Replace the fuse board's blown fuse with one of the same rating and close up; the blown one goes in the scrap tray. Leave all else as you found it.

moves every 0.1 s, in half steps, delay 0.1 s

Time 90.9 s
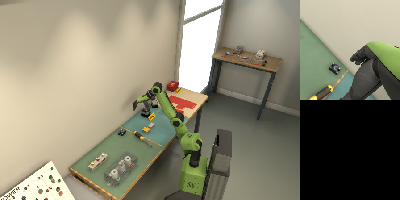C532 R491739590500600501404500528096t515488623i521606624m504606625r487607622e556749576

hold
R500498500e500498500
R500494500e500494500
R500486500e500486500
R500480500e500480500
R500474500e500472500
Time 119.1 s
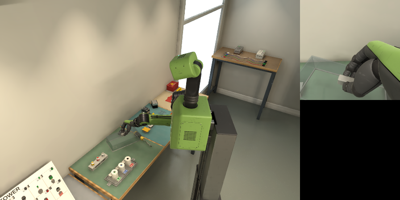C532 R460768559460590482449494586009t514533624i523556625m507558625r489543556e565736560

R501504501500500500500
hold
R500498500
hold
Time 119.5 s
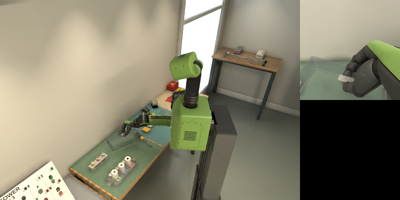C532 R460770560460590482449494586009t514533624i523556625m507558625r489543556e566736560

hold
R499508499497504497500
R499520499497506494500
R499542499496504493500
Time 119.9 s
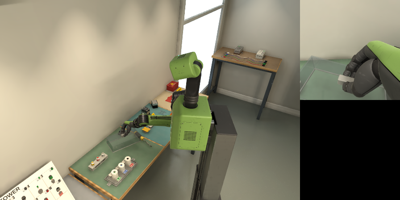C532 R460771560461590482450496587009t514533624i523556625m507558625r489543556e565736559

R500560500494502494500
R500560500494500497500
R503550500496498499500
R501534499
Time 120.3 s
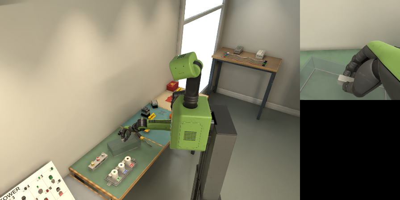C532 R460783560464591479451501587009t514533624i523556625m507558625r489543556e564740553

R500522500
R500510500
R500502500500502500500
Rt504516495m499493497
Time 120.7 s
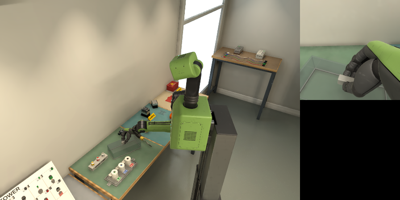C532 R460787560464591478450502587009t515533624i523557625m507558625r489543556e564741551

R500502500500500500500
hold
hold
R500500500
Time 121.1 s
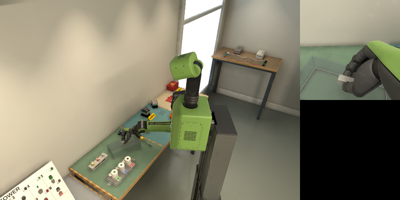C532 R460787560464591478450502587009t515533624i523556625m507558625r489543556e564741551

hold
hold
hold
hold
hold
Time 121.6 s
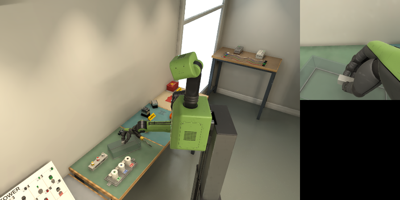C532 R460787560464591478450502587009t515533624i523556625m507557625r489543556e564741551

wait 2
Rt503516495i499491497
Rt501508498i500496499m499497499
Rt500499500i499500500m500501500
Rt500498500i499502500m500502500
Rt500497500i499503500m500503500
Rt500497500i500504500m500504500
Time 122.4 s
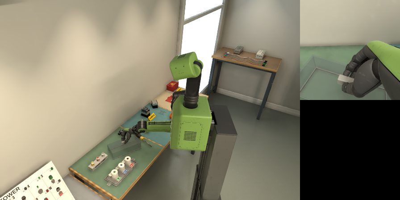C532 R460787560464591478450502587013t515531624i523558626m506559625r489543556e564741551

Rt500493500i500509500m500509500r500499503
Rt500496500m500510500r500497506
Rm500509500r501497507
Ri501502500r501498506
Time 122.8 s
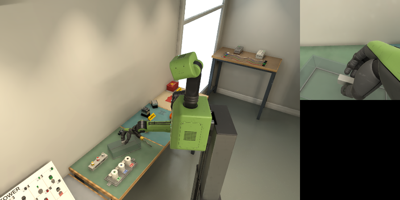C532 R460787560464591478450502587026t515525624i523566625m506567625r489542559e564741551

Rr500500504
R500490500m500501501r500500503
R501474499503500500500t500499500i500502500m500502501
R503462489503498500500t500490500i500510500m500507500
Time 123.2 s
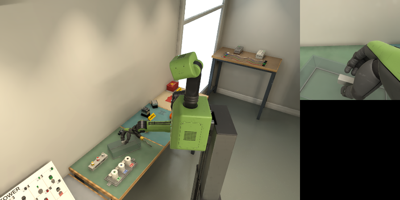C532 R460786560464591478451502587030t515525624i524568625m506572625r490540565e564741552

R506460475504492499500t500484500i500516500m500512500
R508470465509484494500
R506486461511476492500
R505496459513472490500
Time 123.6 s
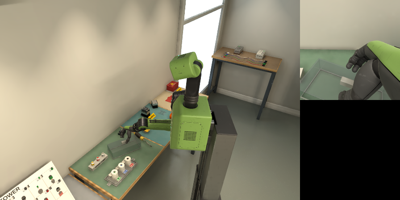C532 R461779555467592480445499584056t515512624i524582626m507583626r490540566e565740552

R505500459514472489500
R506502458514470489500
R506504458513470490500
R508504459513472490500
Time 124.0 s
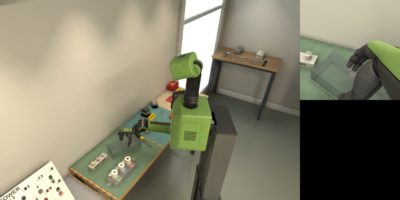C532 R463779547479596484428496570060t515509624i524584625m507584626r490540566e565743545

R508502459513472490500
R505502459513470490500
R506504458513470490500
R506504458511470492500
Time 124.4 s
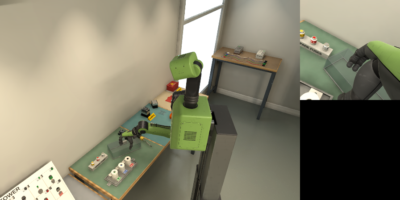C532 R465779539489599490415495552060t515509624i524584625m507584626r490540566e564746537

R508502456511470492500
R509502455511470492500
R509504452509470492500
R509504455506476494500
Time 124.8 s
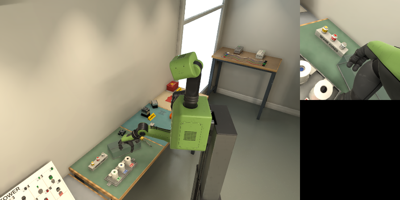C532 R467780530496600497405497531060t515509624i524584625m507584626r490540566e564749528

R508502462503482497500
R506502475500490497500
hold
R500500497
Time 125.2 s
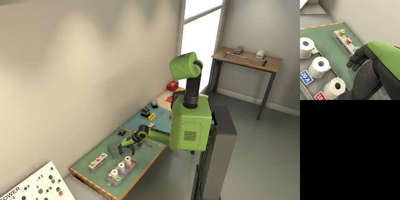C532 R469780522500600500401500517060t515509624i524584625m507584626r490540566e564750519

hold
hold
Rt500499500i499502500m500499499
Rt500494501i497507501m499485494
Rt500487500i495515500m498467477
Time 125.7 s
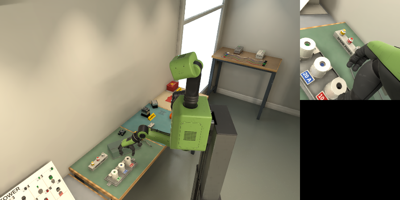C532 R469780522500600500401500517060t515509624i524585625m507584625r490540566e564750519

Rt500482499i493517498m499464460
Rt500485498i494513497m502478459
hold
hold
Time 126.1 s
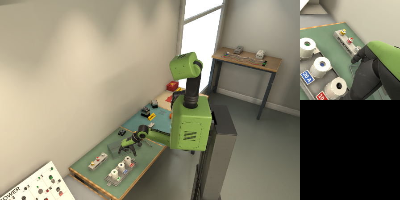C532 R469780522500600500401500517069t515491624i516603624m506545585r490540566e564750519

Rm500500497
Rm500500498
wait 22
R500504500t500507501i500486502
R500510500t500512501i500481502
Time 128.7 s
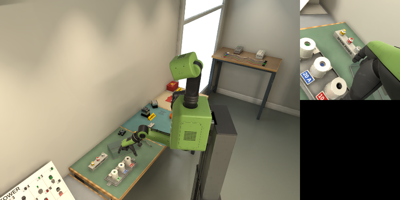C532 R469780522500600500401500517072t515488623i515606623m506544574r490540566e564750519

R500512500t500513501i500484501
R500510500t500512500i500489500
R500510500500498500500t500512500i500495500
R500512500t500503500i500497500
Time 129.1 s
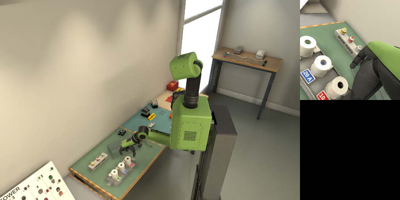C532 R469783522500600500401500517047t515502624i515586625m506544574r490540566e565750519

R500512500t501508500i501491499m500500498r500500499
R500510500t500501500i500499500m500499500r499500500
R500510500t500508500i500494500m500500499r500500499
R500510500t500501500i500504500m500500501r500500501
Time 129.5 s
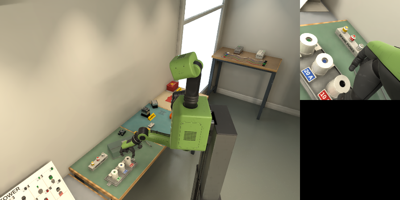C532 R469785522500600500401500516035t515511624i516578625m506544573r490540565e565750519

R500512500i500503500
R500512500t500498500
R500512500
R500512500
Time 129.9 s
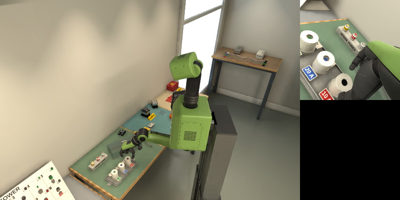C532 R469788522500600500401500516036t515512624i515582625m506544574r490540566e566750518

R500516500
R500518500
R500518500
R500516500
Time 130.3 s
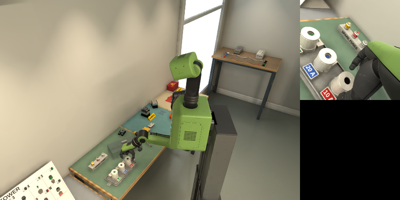C532 R469791522500600500401500516036t515512624i515582625m506544574r490540566e566750518

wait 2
R500500500
hold
Rt500505500i500496500
Rt500506500i500495500
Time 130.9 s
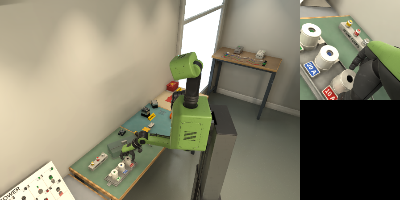C532 R469793522500600500401500516036t515511624i515582625m506544574r490540566e566750518

Ri500495500
Rt500504500i500495500
Rt500504500i500495500
Rt500504500i500495500
